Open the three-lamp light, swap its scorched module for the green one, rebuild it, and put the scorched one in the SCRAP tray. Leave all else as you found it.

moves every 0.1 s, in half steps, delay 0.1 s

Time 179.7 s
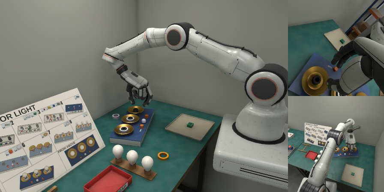C522 R490622530501600501596500473046t522533676i534600678m509600678r486557594l469556585e535528472

R475500461499566502500
R474500459499566502500
R473498456497566501500
R472498454497564503500
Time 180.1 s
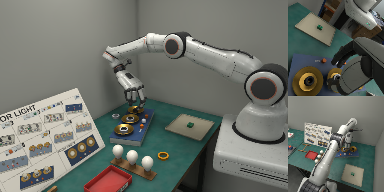C522 R484623521501600501567500426046t522533676i534600678m509600678r486557594l469556585e535536477

R472498454498562504500
R474496459498550504500
R479494467498534504500
R487496479498518504500
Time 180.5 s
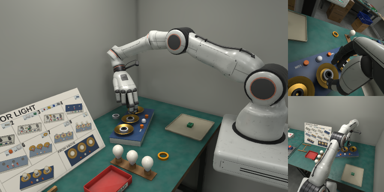C522 R479623513501600501534500406046t522533676i534600678m509600678r486557594l469556585e537530477

hold
hold
hold
R508510501
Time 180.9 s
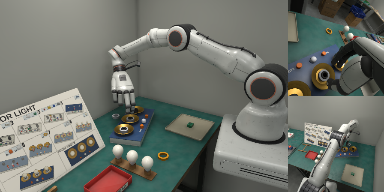C522 R477623511500600500527500404046t522533676i534600678m509600678r486557594l469556585e538528476

R516520504
R515528506
R509528504
R506528500
